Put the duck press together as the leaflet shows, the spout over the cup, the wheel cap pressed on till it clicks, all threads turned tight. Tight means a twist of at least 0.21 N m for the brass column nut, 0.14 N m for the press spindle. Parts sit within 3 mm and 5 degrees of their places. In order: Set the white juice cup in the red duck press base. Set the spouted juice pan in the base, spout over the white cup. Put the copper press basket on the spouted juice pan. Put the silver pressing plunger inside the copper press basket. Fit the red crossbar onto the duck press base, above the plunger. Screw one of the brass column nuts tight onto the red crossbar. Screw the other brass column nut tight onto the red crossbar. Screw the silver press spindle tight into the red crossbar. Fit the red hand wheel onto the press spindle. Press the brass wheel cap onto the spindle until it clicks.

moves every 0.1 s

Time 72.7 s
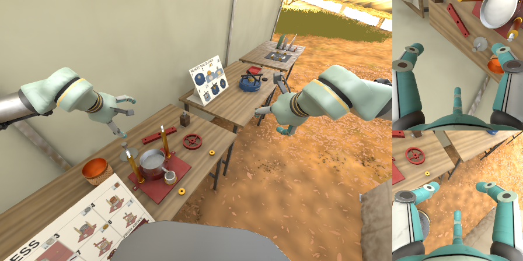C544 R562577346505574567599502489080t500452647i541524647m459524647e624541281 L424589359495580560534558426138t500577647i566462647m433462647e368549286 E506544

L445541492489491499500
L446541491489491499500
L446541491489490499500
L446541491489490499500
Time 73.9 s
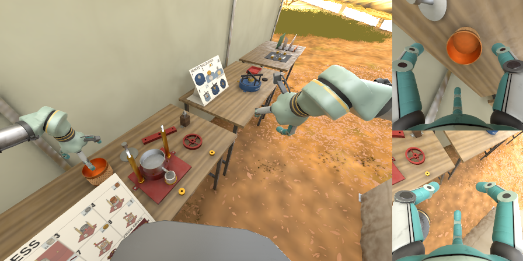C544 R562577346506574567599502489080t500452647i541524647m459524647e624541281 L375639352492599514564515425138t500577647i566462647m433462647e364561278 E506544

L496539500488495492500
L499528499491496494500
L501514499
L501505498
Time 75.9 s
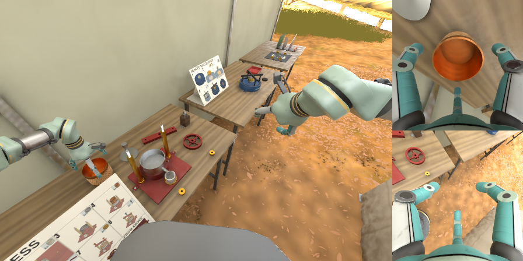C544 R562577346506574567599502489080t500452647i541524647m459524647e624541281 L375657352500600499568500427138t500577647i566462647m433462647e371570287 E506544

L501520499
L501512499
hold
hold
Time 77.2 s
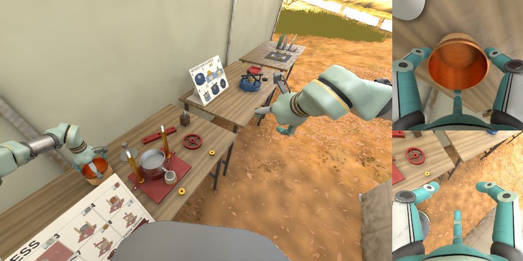C544 R562577346506574567599502489080t500452647i541524647m459524647e624541280 L375663352500600500569500427109t500563647i553470647m445468647e373573288 E506544

Lt500472499i460523492m542524492
hold
Li461521492
Lm539521493
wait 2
L501487498
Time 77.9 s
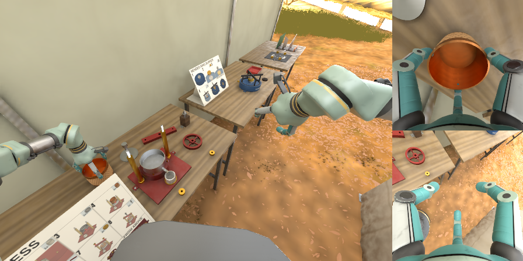C544 R562577346506574567599502489080t500452647i541524647m459524647e624541280 L375663352500600499569499427105t500562647i552471647m447470647e373573288 E506544

L503475499
L510461504501502501500
L522453509501505500500
L537452515500509500500
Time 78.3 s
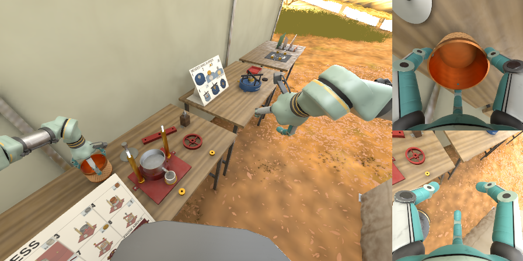C544 R563577346506574567599502489080t500452647i541524647m459524647e624541280 L378653353500600500567500426105t500562647i552471647m447470647e371568287 E506544

L546453519500512500500
L552456522500514500500
L554457523500514500500
L553458523500513500500
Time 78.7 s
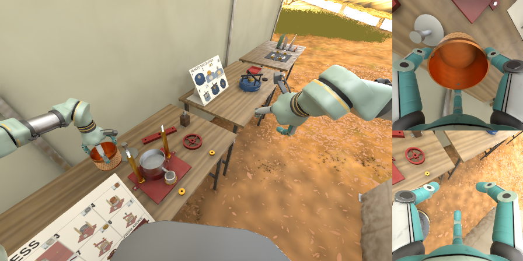C544 R563577346506574567599502489080t500452647i541524647m459524647e624541280 L394638360500600500555500417105t500562647i552471647m447470647e375562294 E506544

L554458523500513500500
L553458523500514500500
L554459521500514500500
L557464516500515500500
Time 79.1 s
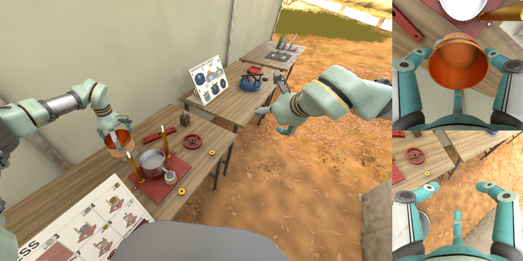C544 R562577346506574567599502489080t500452647i541524647m459524647e624541280 L412625368500600500541500409105t500562647i552471647m447470647e384556304 E506544

L561472507500515500500
L563489493500516500500
L560504480500515500500
L552518473500513500500
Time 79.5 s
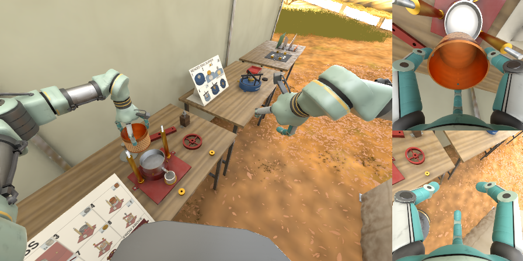C544 R562577346506574567599502489080t500452647i541524647m459524647e624541280 L432620368500600500523500403105t500562647i552471647m447470647e392553310 E506544

L542524473500511500500
L528526481
L515524489500504499500
L505516496
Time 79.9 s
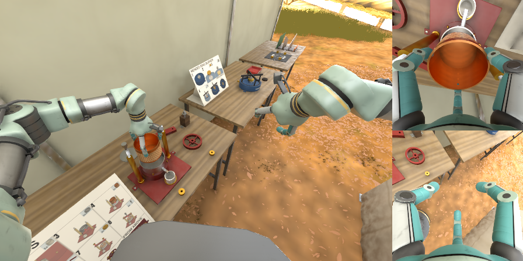C544 R562577346506574567599502489080t500452647i541524647m459524647e624541280 L444629361499600500514500401105t500562647i552471647m447470647e395558312 E506544

hold
hold
hold
hold
L500497498
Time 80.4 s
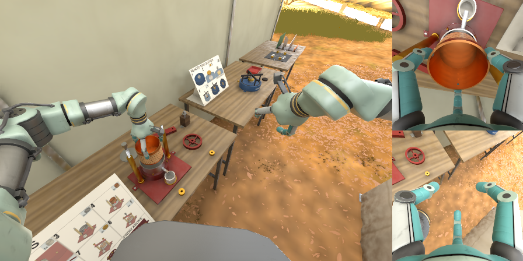C544 R562577346506574567599502489080t500452647i541524647m459524647e624541280 L444631361500600500513500401105t500562647i552471647m447470647e395560312 E506544

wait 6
L499498498
hold
hold
hold
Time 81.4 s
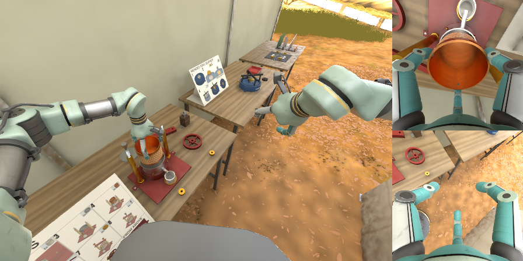C544 R562577346506574567599502489080t500452647i541524647m459524647e624541280 L444631361500600500513500401105t500562647i552471647m447470647e395560311 E506544

L501503499500500501500
L501509499
L501513499
L500512499
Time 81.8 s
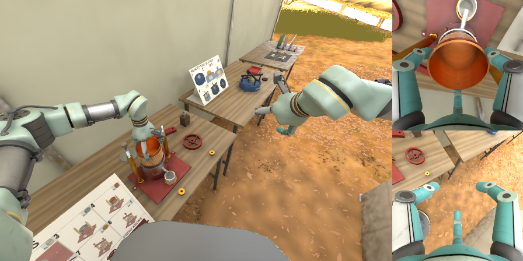C544 R562577346506574567599502489080t500452647i541524647m459524647e624541280 L444635361499600500513500401105t500562647i552471647m447470647e395562312 E506544

L500509499500500500500
L500508498
hold
hold
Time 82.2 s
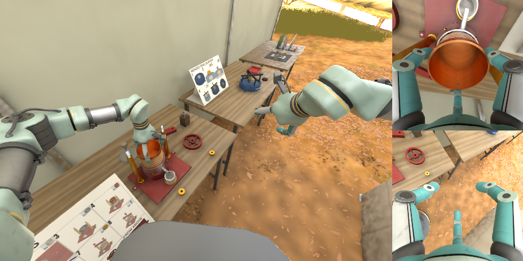C544 R562577346506574567599502489080t500452647i541524647m459524647e624541280 L444638361499600499513499401105t500562647i552471647m447470647e396564312 E506544

L500498499
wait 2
L500503499
L500510499
L500517499
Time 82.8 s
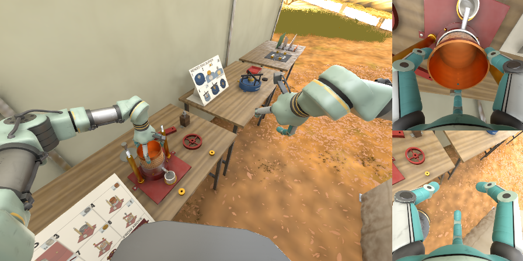C544 R562577346506574567599502489080t500452647i541524647m459524647e624541280 L444641361499600499513499401105t500562647i552471647m447470647e396565312 E506544

L500519499
L500517499m539522492
L500513498t500480500i470516496m530517496
L500507498t500493500i490506500m510506500
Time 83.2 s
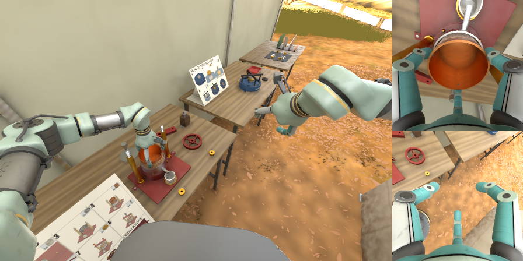C544 R562577346506574567599502489080t500452647i541524647m459524647e624541280 L444647361499600499513499401106t500563647i552471647m447470647e398568312 E506544

Lt500501500i501500500m499499500
Lt500502500i502499500m498499500
Lt500503500i503498500m498498500
Lt500504500i503498500m497498500
Lt500509500i509494500m491494500
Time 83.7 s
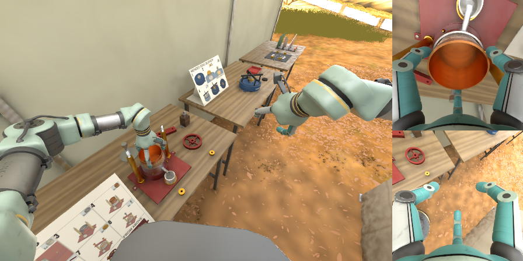C544 R562577346506574567599502489080t500452647i541524647m459524647e624541280 L444648361500600499513500401115t500567647i556469647m443468647e398569312 E506544

Lt500507500m493495500
hold
hold
R508505499500501500500t500504500i496498500m504498500 L500487499
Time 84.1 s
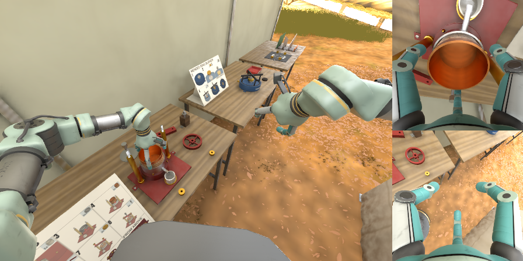C544 R562577346506574567599502489080t500452647i541524647m459524647e624541280 L444648361499600499513500401130t500574647i563464647m437464647e398569312 E506544

R518512499499502499500t500512500i490494500m511494500 L500474499
R531523500498503499500t500512500i490494500 L499455498501500500500
R541530501497504499500t500508500i494496500m506496500 L498443496504500500500
R548536502497505498500t500508498i490494497m510494497 L494434493510499502500
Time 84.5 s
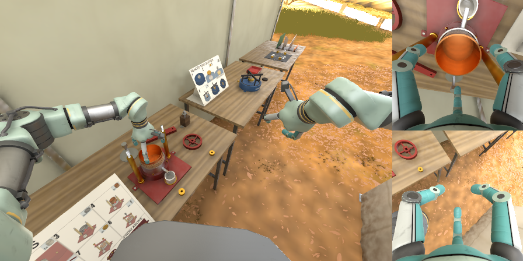C544 R573585346509576564599501486057t500464647i532519647m468518647e628546275 L443633361499600502513502401130t500574647i563464647m437464647e395562311 E506544

R551539501496505498500t500504500i497498500m503498500 L491432489516499503500
R552540501496505498500t500508498i491494497m509495497 L488432487521498503500e470470479
R552540501496505498500t500515495i482490493m517490493 L487435486523498503500e470475476
R552540502497506498500t500498501i501501501m499501501 L487441487523499502500
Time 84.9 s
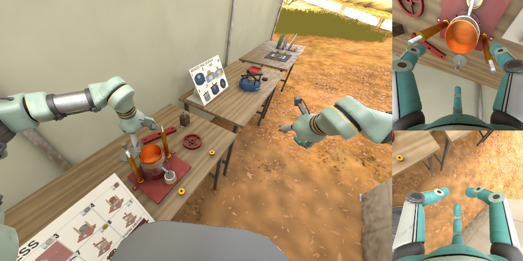C544 R591599347514579560598498480028t500476643i518511642m481510642e634553265 L439610358496596526514526405130t500574647i563464647m437464647e384551305 E506544

R552540503497506497500t500494502 L489449489523499502500
R552541503497506497500i511506504 L490459492524499502500
R552541502497505497500 L490464493524499501500
R552540502497506498500 L486461494522500502500
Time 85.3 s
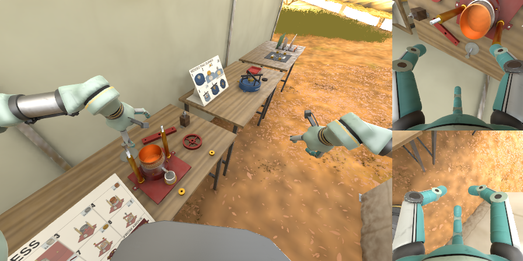C544 R609614349521580556596494473048t500468646i528516646m472516646e637558258 L436596356494585552515552416130t500574647i563464647m437464647e376546297 E506544

R552539502497506498500 L482453494519499502500
R549537502497506497500 L478447495514499502500
R545535501498505497500 L477446495509498502500
R537528501498504498500 L480454497504498502500
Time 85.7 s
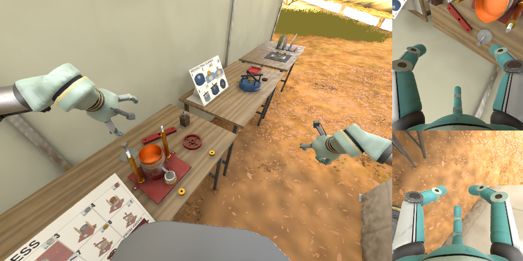C544 R626628349526582551594490467049t500467646i528516646m472516647e637563256 L429578355491575565514566426130t500574647i563464647m437464647e370541289 E506544

R527521500 L484465497502498502500
R516511500499502499500 L491479499
hold
hold
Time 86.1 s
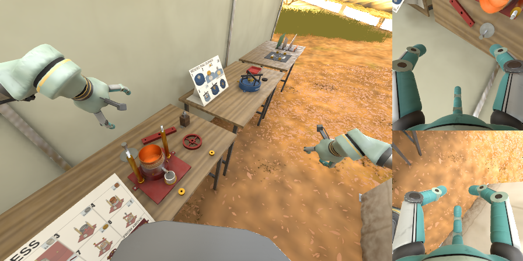C544 R632632350528582549593489465049t500467646i528516646m472516647e637565255 L425572355489575566514567427130t500574647i563464647m437464647e369538286 E506544

hold
hold
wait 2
R498498500
hold
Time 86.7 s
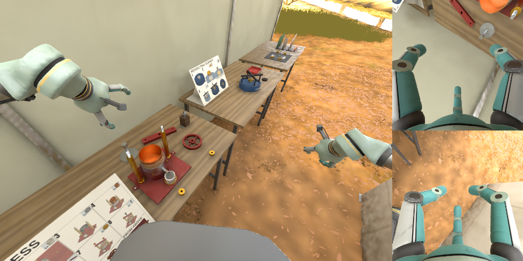C544 R632632350528582549593489465049t500467646i528516646m472516647e637565256 L425572355489575566514567427130t500574647i563464647m437464647e369537286 E506544

hold
hold
hold
B500499501
B500498505
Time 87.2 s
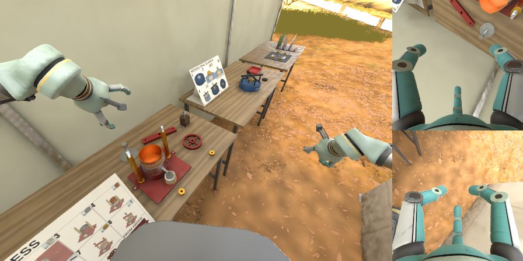C544 R632632350528582549593489465049t500467646i528516646m472516647e637565256 L426572355489575566514567427130t500574647i563464647m437464647e369537286 E506544

B500495512
B501493519
L500498498 B501490526
B502488531
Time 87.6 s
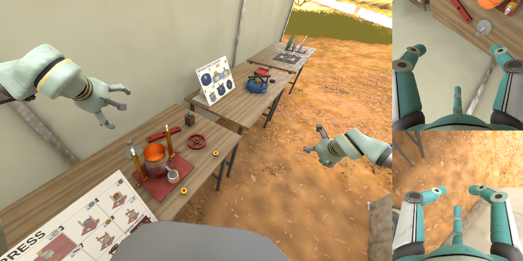C544 R632632350528582549593489465049t500467646i528516646m472516647e637565254 L426572355489575566514567427130t500574647i563464647m437464647e370537288 E506544

B502485538
B502483544
B502481550
B503478555
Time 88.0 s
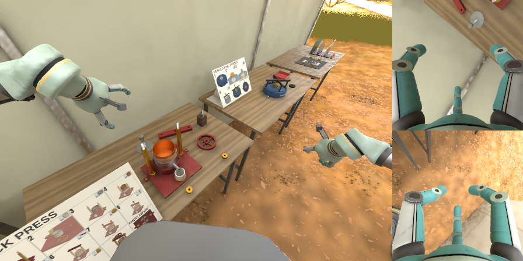C544 R632632350528582549593489465049t500467646i528516646m472516647e637565253 L425572355489575566514567427130t500574647i563464647m437464647e369537289 E506544

B504476560
B504474565
B504473570
B505471574
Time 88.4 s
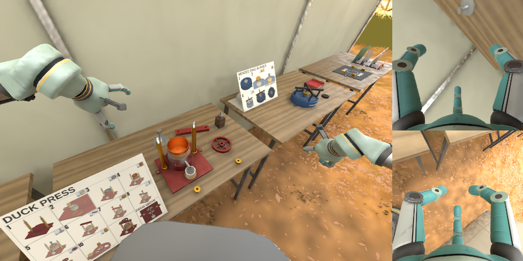C544 R632632350528582549593489465049t500467646i528516646m472516647e636565252 L425572355489575566514567427130t500574647i563464647m437464647e369537290 E506544

B505470578
B505469581
B505468585
B506466587
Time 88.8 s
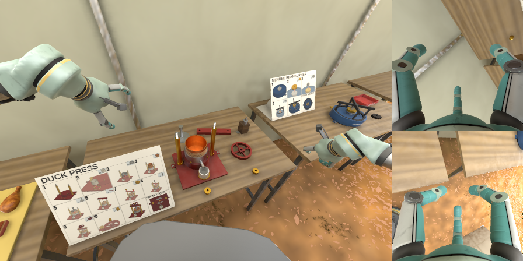C544 R632632350528582549593489465049t500467646i528516646m472516647e636565252 L425571355489575566514567427130t500574647i563464647m437464647e370538290 E506544

B506465589
B506465590
B507465592
B507464592
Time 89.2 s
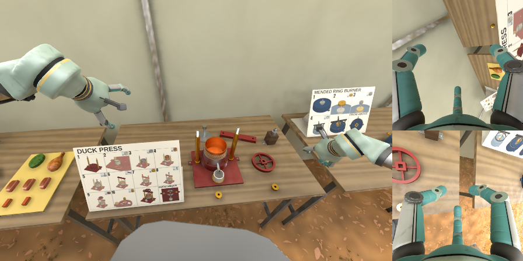C544 R632632350528582549593489465049t500467646i528516646m472516647e636565252 L425571355489575566514567427130t500574647i563464647m437464647e369538291 E506544

B506464593
B506465592
B506465591
B506465589
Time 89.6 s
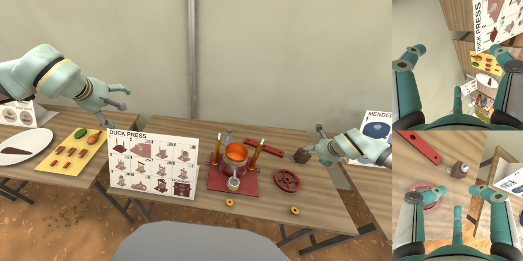C544 R632632350528582549593489465049t500467646i528516646m472516647e636565252 L425571355489575566514567427130t500574647i563464647m437464647e369538290 E506544

B506466588
B506467586
B506468584
B505469580
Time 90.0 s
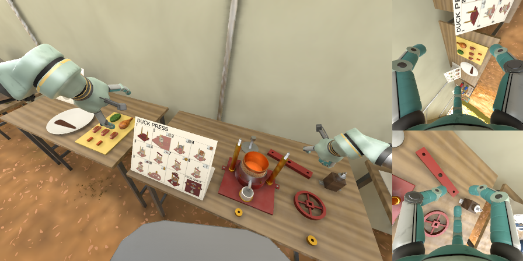C544 R632632350528582549593489465049t500467646i528516646m472516647e636565252 L425571355489575566514567427130t500574647i563464647m437464647e369538290 E506544

B505470576
B504472572
B504474568
L499499499 B504476564
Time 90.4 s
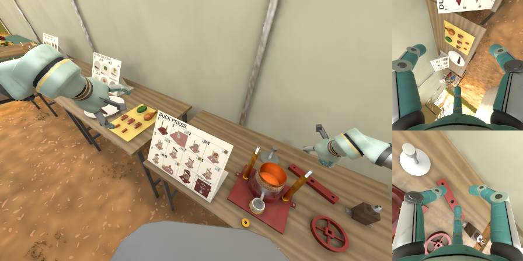C544 R632632350528582549593489465049t500467646i528516646m472516647e636565253 L425571355489575566514567427130t500574647i563464647m437464647e369538289 E506544

B503477558
B503479553
B502481547
B502484542
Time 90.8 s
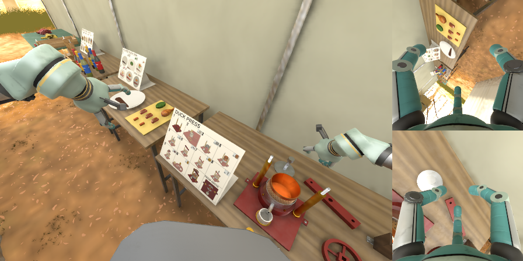C544 R632632350528582549593489465049t500467646i528516646m472516647e636565254 L425572355489575566514567427130t500574647i563464647m437464647e369538288 E506544

B502486536
B502489529
B501491522
B500494516
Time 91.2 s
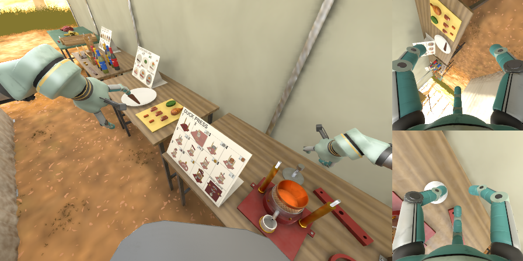C544 R632632350528582549593489465049t500467646i528516646m472516647e637565255 L425572355489575566514567427130t500574647i563464647m437464647e369537287 E506544

B500496510
hold
hold
hold
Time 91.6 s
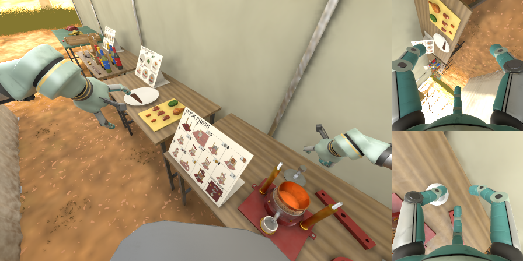C544 R632632350528582549593489465049t500467646i528516646m472516647e637565256 L425571355489575566514567427130t500574647i563464647m437464647e369538286 E506544

hold
hold
hold
R497490499497500502500
R494481499494500503500
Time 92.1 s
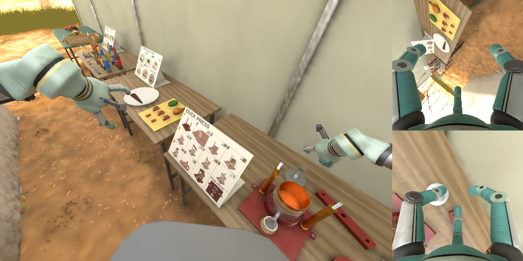C544 R631632350528583549593489465049t500467646i528516646m472516647e637564256 L425572355489575566514567427130t500574647i563464647m437464647e369537286 E506544

R491473500489500506500
R490475500486499507500
R490485500483499509500
R492500500481499510500
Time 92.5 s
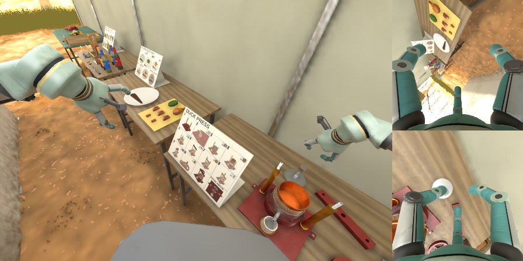C544 R629624350521591536594491467049t500467646i528516646m472516647e636560261 L425572355489575566514567427130t500574647i563464647m437464647e369537286 E506544

R494521500481500511500
R497538501481500511500
R499548500482500511500
R500548500483499510500
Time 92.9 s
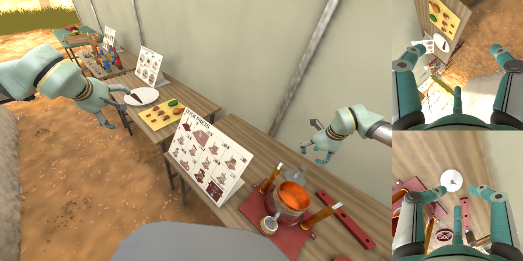C544 R627635350508599515595497469049t500467646i528516646m472516647e629563272 L425572355489575566514567427130t500574647i563464647m437464647e369537286 E506544

R501540500486499508500
R500530499490499505500
R500517499
R499507498498500501500
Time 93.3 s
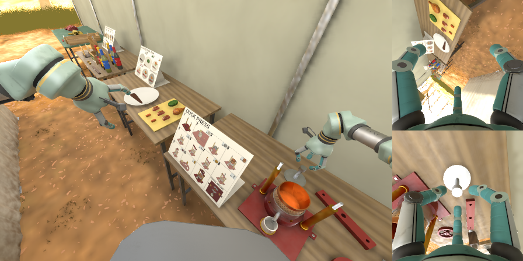C544 R627647349500600501595500470049t500467646i528516646m472516647e622568280 L425572355489575566514567427130t500574647i563464647m437464647e369537285 E506544

hold
hold
hold
hold
